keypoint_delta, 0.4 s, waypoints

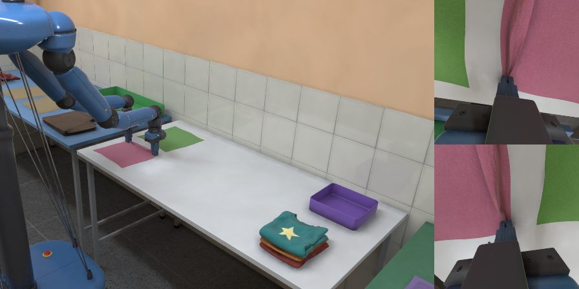R -274 939 1984, 1 100 0, 68 -1 73, 2. L -440 939 2134, 0 100 1, -69 1 -73, 3. Base. Camera 953, 2 40 91, 100 -5 0

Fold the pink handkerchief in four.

R485478484509502510515498516 L486478485508502509514498515 B500500500
